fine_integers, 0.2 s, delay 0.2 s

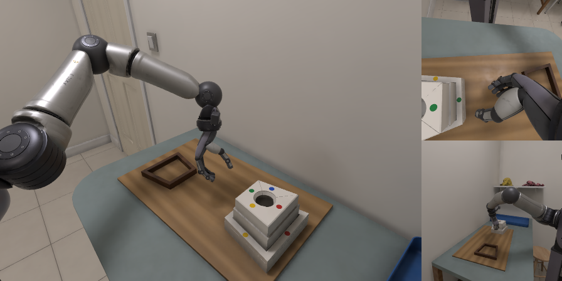R 153 -534 125, -41 -50 -76, 12 80 -59, 47, tips 12 9 105, 18 69 106, 4 69 105, -11 70 102. Base. Camera -369 -431 531, 85 -14 -50, -19 -98 -5
15274,-53429,12468,-3402,-26231,8277,4729,1234,921,10465,1807,6911,10550,351,6907,10472,-1054,6977,10209,0,0,0

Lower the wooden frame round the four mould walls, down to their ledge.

22055,-46968,11256,3095,-26335,7116,4750,1246,839,10462,1804,6931,10551,355,6916,10469,-1048,6971,10200,-2,1,0
